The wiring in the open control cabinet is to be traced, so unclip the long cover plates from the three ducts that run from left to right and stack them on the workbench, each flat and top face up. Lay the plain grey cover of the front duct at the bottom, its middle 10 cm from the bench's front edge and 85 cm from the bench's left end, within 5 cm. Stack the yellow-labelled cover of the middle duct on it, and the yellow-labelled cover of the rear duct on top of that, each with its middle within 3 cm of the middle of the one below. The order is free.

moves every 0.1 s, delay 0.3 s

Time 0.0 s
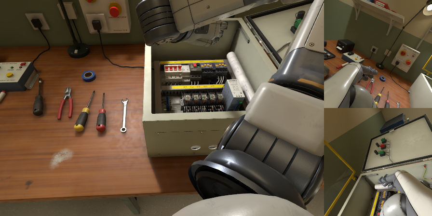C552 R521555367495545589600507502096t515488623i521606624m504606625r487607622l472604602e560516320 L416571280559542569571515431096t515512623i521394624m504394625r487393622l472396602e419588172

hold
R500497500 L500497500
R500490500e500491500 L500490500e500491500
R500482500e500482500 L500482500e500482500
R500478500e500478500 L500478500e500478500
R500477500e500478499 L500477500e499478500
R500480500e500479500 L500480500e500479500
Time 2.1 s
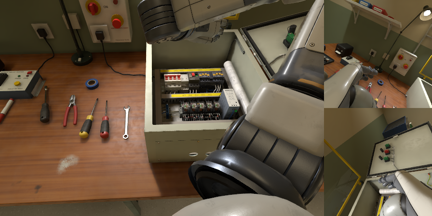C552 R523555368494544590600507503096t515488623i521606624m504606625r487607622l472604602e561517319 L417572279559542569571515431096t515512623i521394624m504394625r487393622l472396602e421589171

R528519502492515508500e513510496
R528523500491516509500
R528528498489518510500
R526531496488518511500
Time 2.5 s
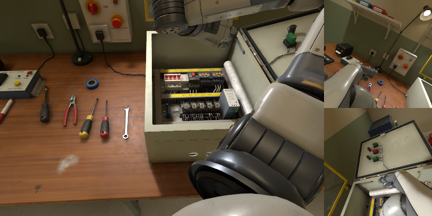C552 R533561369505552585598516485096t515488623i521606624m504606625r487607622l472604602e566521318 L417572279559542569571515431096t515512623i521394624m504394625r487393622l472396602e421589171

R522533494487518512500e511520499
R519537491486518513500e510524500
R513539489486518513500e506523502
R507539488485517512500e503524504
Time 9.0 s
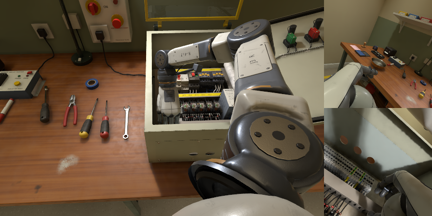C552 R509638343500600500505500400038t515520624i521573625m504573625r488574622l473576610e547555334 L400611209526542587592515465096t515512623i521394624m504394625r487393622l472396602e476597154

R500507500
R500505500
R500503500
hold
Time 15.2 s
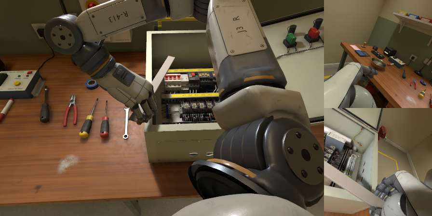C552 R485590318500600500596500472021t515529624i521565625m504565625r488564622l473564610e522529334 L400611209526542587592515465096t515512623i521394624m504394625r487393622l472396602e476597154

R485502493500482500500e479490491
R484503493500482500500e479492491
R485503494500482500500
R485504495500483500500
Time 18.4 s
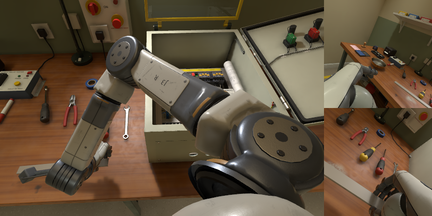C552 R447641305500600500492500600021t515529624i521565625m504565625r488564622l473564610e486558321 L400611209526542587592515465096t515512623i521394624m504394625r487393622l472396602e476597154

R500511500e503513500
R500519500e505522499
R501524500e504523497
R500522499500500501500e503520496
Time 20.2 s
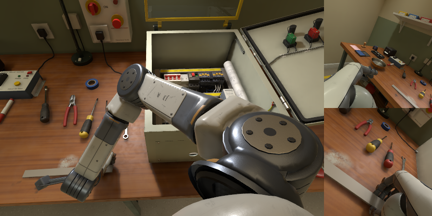C552 R448653304499600500492500600022t515528624i521566625m504565625r487565622l473564610e490569318 L401608208526542587592515465096t515512623i521394624m504394625r487393622l472396602e477594153

Ri500506500
hold
R500497501i500503500
R500494501i500501501r500499500
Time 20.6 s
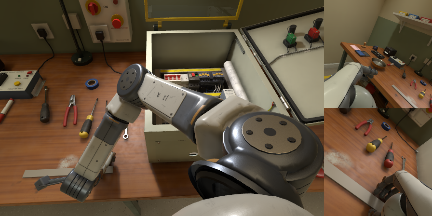C552 R447656305500600500492500600034t515523624i521571625m504572625r487572622l472573610e489572319 L400611209526542587592515465096t515512623i521394624m504394625r487393622l472396602e476597154

R501488501i500498500
R501481501i500497500
R503473503
R506466506i500499500
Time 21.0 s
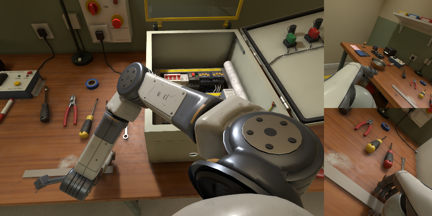C552 R447655305500600500492500600038t515522624i521576625m504573625r487573622l472575610e489571319 L400611209526542587592515465096t515512623i521394624m504394625r487393622l472396602e476597154

R509459509
R512456511
R516454513500501499500
R517452515
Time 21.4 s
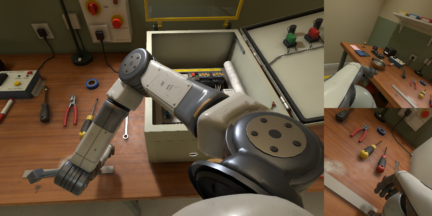C552 R448645306500600500492500600036t515522624i521573625m504573625r487573622l472575610e491564324 L400611209526542587592515465096t515512623i521394624m504394625r487393622l472396602e476597154

R518451515
R519452515
R519453516
R520456518
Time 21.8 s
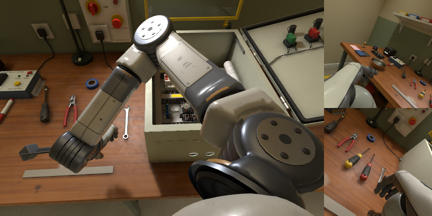C552 R455623311500600500492500600036t515522624i521573625m504573625r487573622l472575610e500551331 L400611209526542587592515465096t515512623i521394624m504394625r487393622l472396602e476597154

R524462520501501499500
R528468523
R533477527
R537484530
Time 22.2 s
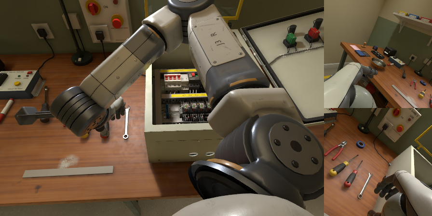C552 R464602318500600499492501600036t515522624i521573625m504573625r487573622l472575610e516539335 L400611209526542587592515465096t515512623i521394624m504394625r487393622l472396602e476597154

R540490532500501499500
R543494534
R544496533501501499500t500505500i500498500m500499500
R545496534t500499500i500501500m501500500
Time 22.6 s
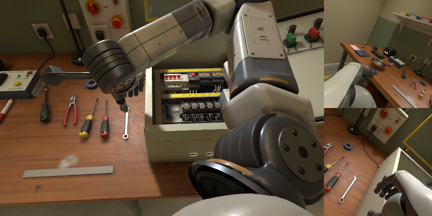C552 R478591329500600500493500600036t515522624i521573625m504573625r487573622l472575610e540537334 L400611209526542587592515465096t515512623i521394624m504394625r487393622l472396602e476597154

R545498534501501499500t500499500i500499500
R543502533
R544506533500501499500i500499500e530522469
R543508532e524521471
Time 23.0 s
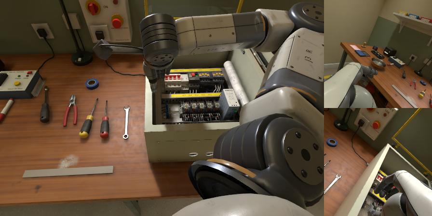C552 R497589343500600500494500600033t515524624i521572625m504572625r487573622l472575610e566546325 L400611209526542587592515465096t515512623i521394624m504394625r487393622l472396602e476597154

R544510533e519517473
R542512532e515512477
R540514530501501499500e511508482
R536517527e507506487
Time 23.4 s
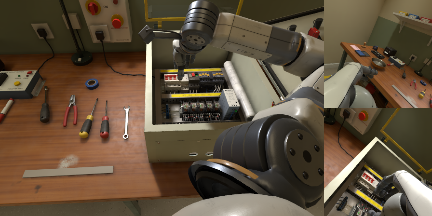C552 R515591358500600499495501600035t515522624i521571625m505572625r487573622l472575610e580556311 L400611209526542587592515465096t515512623i521394624m504394625r487393622l472396602e476597154

R530523522500500499500e505505490
R525528518e503504493
R519534514e502501496
R515538511e501501498
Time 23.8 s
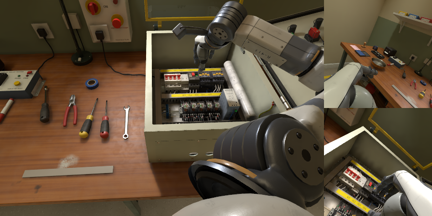C552 R532597371500600500495500600036t515522624i521571625m505572625r487573622l472575610e585560303 L400611209526542587592515465096t515512623i521394624m504394625r487393622l472396602e476597154

R511539508e499502501
R509538507e498501503
R508532506e498500504
R507526505e497495507
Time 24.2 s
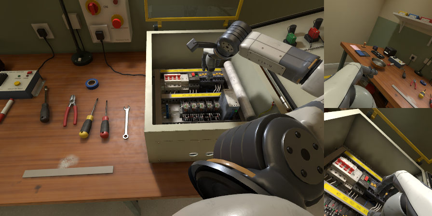C552 R541612378500600499495501600036t515522624i521571625m505573625r487573622l472575610e586561301 L400611209526542587592515465096t515512623i521394624m504394625r487393622l472396602e476597154

R504518503
R502511501
hold
R501501500500499500500
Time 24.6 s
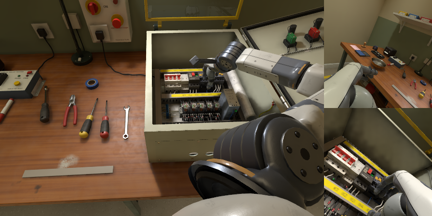C552 R545626381500600500496500600036t515522624i521571625m505573625r487573622l472575610e585560304 L400611209526542587592515465096t515512623i521394624m504394625r487393622l472396602e476597154

hold
R500500500
R500501500
R499506500e498494505
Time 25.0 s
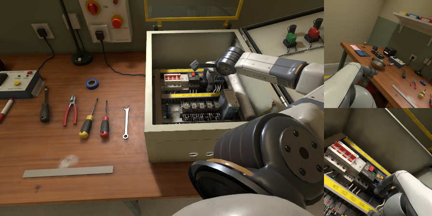C552 R545629381500600500495500600036t515522624i521571625m505573625r487573622l472575610e585560304 L400611209526542587592515465096t515512623i521394624m504394625r487393622l472396602e476597154

R499513500e496490509
R499520501e492491514
R499524501e490493515
R499522500e489493516
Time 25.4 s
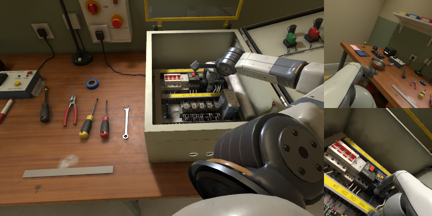C552 R546631382500600500495500600036t515522624i521571625m505573625r487573622l472575610e584558305 L400611209526542587592515465096t515512623i521394624m504394625r487393622l472396602e476597154

R499518499e491493512
R499513499e492496510
R500510500
R500508500
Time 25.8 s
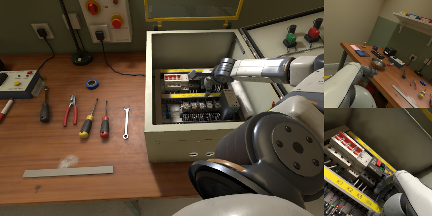C552 R545640382500600500495500600036t515522624i521571625m505573625r487573622l472575610e580555311 L400611209526542587592515465096t515512623i521394624m504394625r487393622l472396602e476597154

R499506500
Rm499500500
Ri500501500
hold
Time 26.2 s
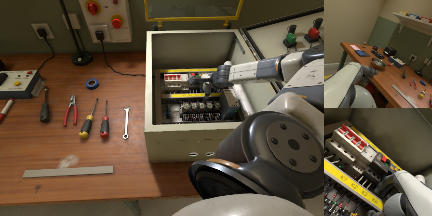C552 R545645382500600500496500600035t515522624i521571625m505572625r487573622l472575610e577554315 L400611209526542587592515465096t515512623i521394624m504394625r487393622l472396602e476597154

Rm500501500
Rt500504500i500496500m500496500r500494500l500496500
hold
Rt500504500i500496500m500495500r500495499
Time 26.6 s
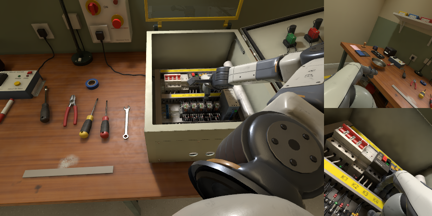C552 R545645382500600501496499600035t515522624i521571625m504571625r487573622l472575610e577554315 L400611209526542587592515465096t515512623i521394624m504394625r487393622l472396602e476597154

Rt499504500i500497500l500496500
Rt500504499m500499500r500499500
Rt501519494i500490497m500495498
Rt502524492i500488496m500493498r500496500l500495500
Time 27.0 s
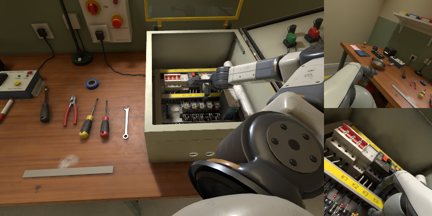C552 R545645382500600500496500600026t516526624i521567625m504566625r487566622l472571610e577554315 L400611209526542587592515465096t515512623i521394624m504394625r487393622l472396602e476597154

R500500500t501521493i500489497
Rt502524491i499487496m500492497r500496499l500496500
Rt503532486i499482494m501490496r501494498
Rt504537482i499479492m501488495r501493498
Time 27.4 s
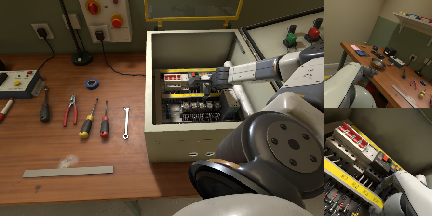C552 R545646382500600500496500600020t516530623i521565625m504565625r487565622l472566610e577554316 L400611209526542587592515465096t515512623i521394624m504394625r487393622l472396602e476597154

R500498500t505541478i499477491m501487495
R500496500t505542477i499476490
R500492501e503496499
R500488501m500486494r501492497
R500485500t506543476
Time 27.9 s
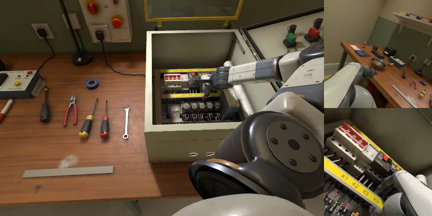C552 R545645382500600500495500600019t516531623i520564625m504565625r488565622l472563610e577554315 L400611209526542587592515465096t515512623i521394624m504394625r487393622l472396602e476597154

R500487500e506496495
R501492500t506543476i504476490m501487494r500494498
hold
hold
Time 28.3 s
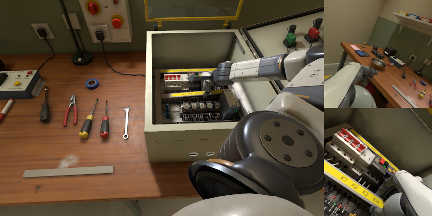C552 R545641382500600500495500600019t515531623i516564624m503564625r488564621l472563610e579552314 L400611209526542587592515465096t515512623i521394624m504394625r487393622l472396602e476597154

hold
R499496500t502536482i502479492m501490496r501496499
R499490500t500529488i502483495m501492497r500497499
R500481500t499521492i501488496m501493497r500498500
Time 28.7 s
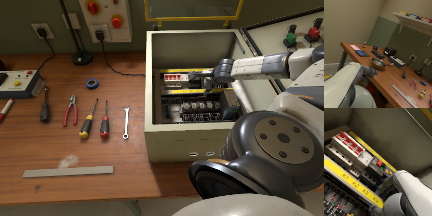C552 R545639382500600500495500600018t517531623i518565625m503564625r487563621l472563610e579551313 L400611209526542587592515465096t515512623i521394624m504394625r487393622l472396602e476597154

R501473500t498518494i500490497m500494498
R500463500t497515495i500491497m500495498
R500456500t497513496
R500451501t498512496i500493498m500496498
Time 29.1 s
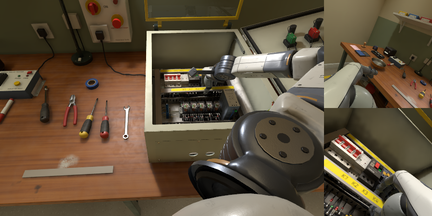C552 R545634382500600500495500600019t517531623i521565625m504565625r487564621l472563610e581551311 L400611209526542587592515465096t515512623i521394624m504394625r487393622l472396602e476597154

R500449501t498512497i501494499r500498499e507500489
R499450501t498511497i501495499m500497499e505502493
R498451500500501500500e502501498
R493456498t499511497i500496499r500499500
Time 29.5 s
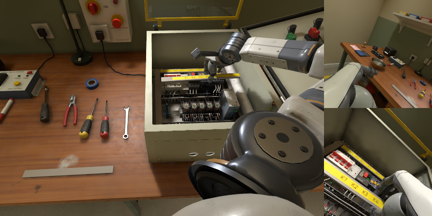C552 R545619382500600500495500600021t515529624i521564625m504564625r487564622l472563610e586549305 L400611209526542587592515465096t515512623i521394624m504394625r487393622l472396602e476597154

R487462496
R477470492500499501500
R469478488t500510497
R461488485500499500500
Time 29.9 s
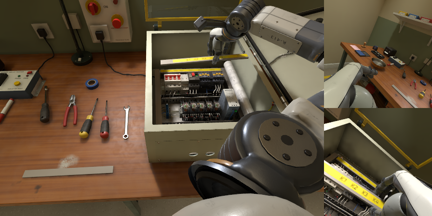C552 R544595381500600500495500600021t515529624i522565625m504565625r487564622l472563610e587549303 L400611209526542587592515465096t515512623i521394624m504394625r487393622l472396602e476597154

R454494483500498500500
R450498480499498500500
R450500479499498500500
R449500478500498501500
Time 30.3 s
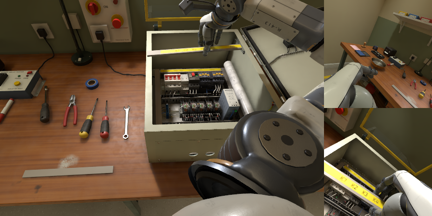C552 R532585376500600501494499600021t515529624i522565625m504565625r487565622l472563610e584548307 L400611209526542587592515465096t515512623i521394624m504394625r487393622l472396602e476597154

R450502476500498501500
R452504473500498501500
R453505471500498501500
R455506469499498501500e464499523 Le499500500
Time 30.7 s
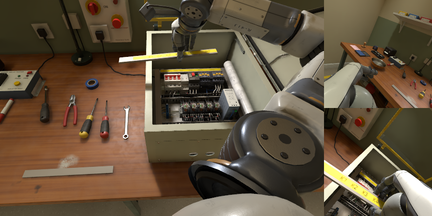C552 R513584368501600500491500600021t515529624i522565625m504565625r487565622l472563610e575548318 L400611209526542587592515465096t515512623i521394624m504394625r487393622l472396602e476597154

R456507468499497500500e460497521
R456507467
R457508467500498501500
R457509467499498501500
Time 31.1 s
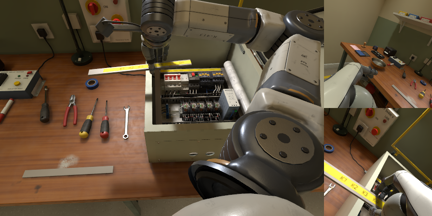C552 R490586354500600500488500599021t515529624i522565625m504565625r487565622l472563610e560548328 L400611209526542587592515465096t515512623i521394624m504394625r487393622l472396602e476597154

R458510467499498501500
R460512469499498500500t501510498i499495499m500497499r501497499
R462514470e451496500 Le501500500
R465518472500499501500e455490496
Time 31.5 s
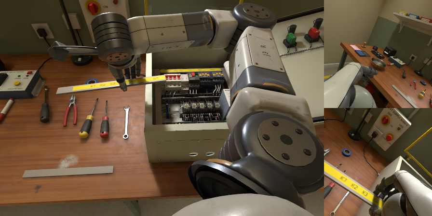C552 R471589340500600500485500599021t515529624i522565625m504565625r487565622l472563610e539548336 L400611209526542587592515465096t515512623i521394624m504394625r487393622l472396602e476597154

R467521473e457496493
R470525475500499501500
R471527476
R472528476499499500500
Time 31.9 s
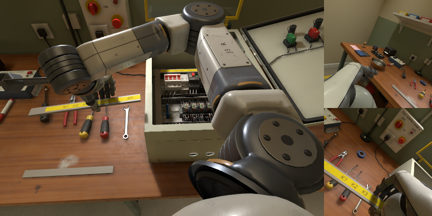C552 R454596327500600500483500599021t516529624i521565625m504565625r488564621l472563610e517547336 L400611209526542587592515465096t515512623i521394624m504394625r487393622l472396602e476597154

R471528475t499509497r500499500
R473527476
R474526478
R478522481500499501500t499511497i500493498m501495499l500498500
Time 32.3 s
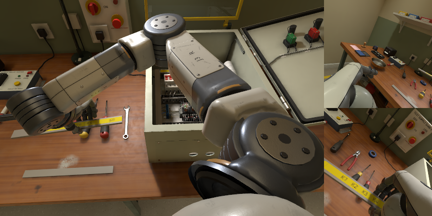C552 R441608316500600500482500598021t516529624i521565625m504565625r488564621l472563610e500552331 L400611209526542587592515465096t515512623i521394624m504394625r487393622l472396602e476597154

R483517485
R488512490
R492507494
hold
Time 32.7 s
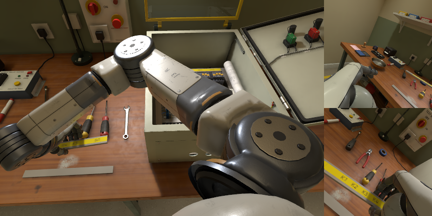C552 R430618307500600500482500598021t516529624i521565625m504565625r488564622l472563610e488559322 L400611209526542587592515465096t515512623i521394624m504394625r487393622l472396602e476597154

hold
R500500500
hold
hold
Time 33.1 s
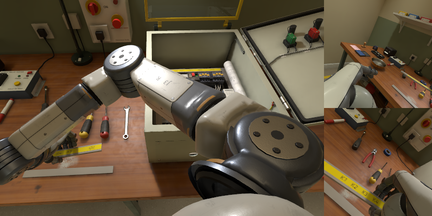C552 R426622304500600500481500598021t516529624i521564625m504564625r488564622l472561610e484561319 L400611209526542587592515465096t515512623i521394624m504394625r487393622l472396602e476597154

R500504500
R501509499
R501517499
R500525499
R500530499
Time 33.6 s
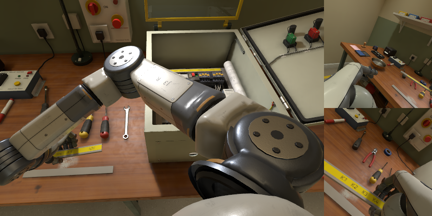C552 R426623304500600500481500598021t516529624i521564625m504564625r488564622l472561610e484561319 L400611209526542587592515465096t515512623i521394624m504394625r487393622l472396602e476597154

R501532499
R500531498
R500532498
R500530499
